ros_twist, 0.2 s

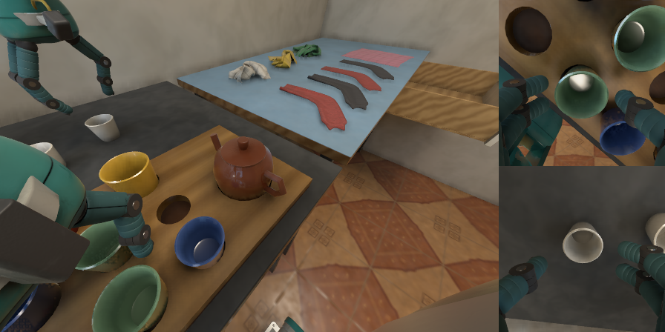R 613 -67 902, 12 4 -99, -27 96 0, 64, tips 0 -41 145, 12 41 146, -12 40 146. L 252 3 864, 0 0 -100, 72 -69 1, 61, tips 0 40 146, 12 -38 146, -12 -39 147. Base. Head -46 46. Camera 164 -58 1035, 49 -50 -72, -72 -70 0

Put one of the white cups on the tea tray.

right_twist: {linear: {x: 0.005, y: -0.003, z: -0.015}, angular: {x: 0.00, y: 0.00, z: 0.00}}
right_gripper: {position: 0.065}
right_thumb: {thumb_x: 0.000, thumb_y: 0.000, thumb_z: 0.000}
right_index: {index_x: 0.000, index_y: 0.000, index_z: 0.000}
right_middle: {middle_x: 0.000, middle_y: 0.000, middle_z: 0.000}
left_twist: {linear: {x: 0.001, y: 0.003, z: 0.098}, angular: {x: 0.00, y: 0.00, z: 0.00}}
left_gripper: {position: 0.062}
left_thumb: {thumb_x: 0.000, thumb_y: 0.000, thumb_z: 0.000}
left_index: {index_x: 0.000, index_y: 0.000, index_z: 0.000}
left_middle: {middle_x: 0.000, middle_y: 0.000, middle_z: 0.000}
cmd_vel: {linear: {x: 0.000, y: 0.000}, angular: {z: 0.00}}
head: {pan: 0.00, tilt: 0.00}
